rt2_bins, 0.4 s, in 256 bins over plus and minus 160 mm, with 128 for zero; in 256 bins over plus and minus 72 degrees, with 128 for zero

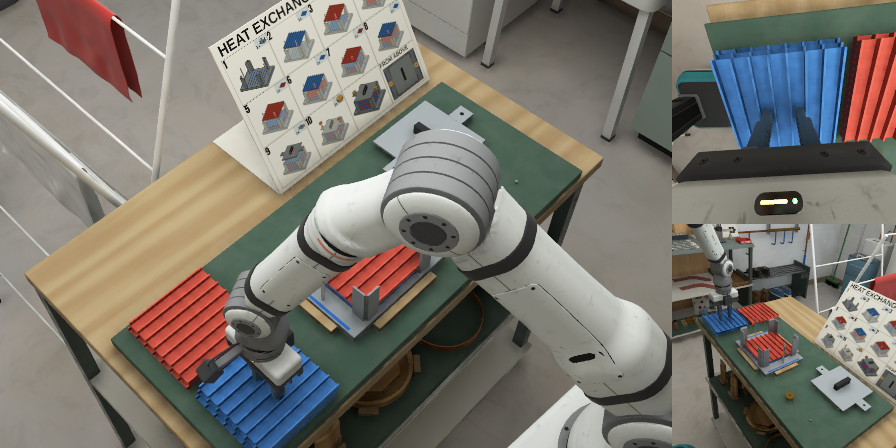R 485 259 904, 1 0 -100, 100 8 1, 31. Base. Camera -12 539 2047, 46 -38 -80, -65 -76 -1

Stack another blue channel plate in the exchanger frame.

0 128 127 124 128 128 128 183 128 128 128
